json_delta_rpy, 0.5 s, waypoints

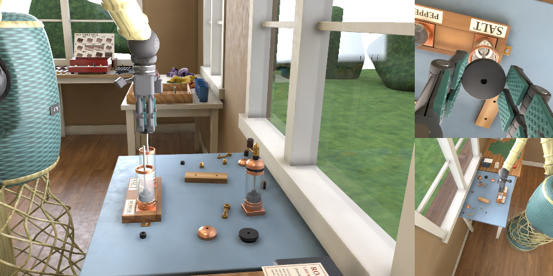R 493 -44 1017, 0 0 -100, -7 100 0, 46. Base. Camera 711 -1111 1310, -3 95 -30, 100 4 1

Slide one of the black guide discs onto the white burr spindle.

{"arm": {"position": {"x": -0.6, "y": -0.5, "z": -57.3}, "rotation": {"roll": -0.1, "pitch": -0.1, "yaw": 0.1}, "grip": 0.33}}
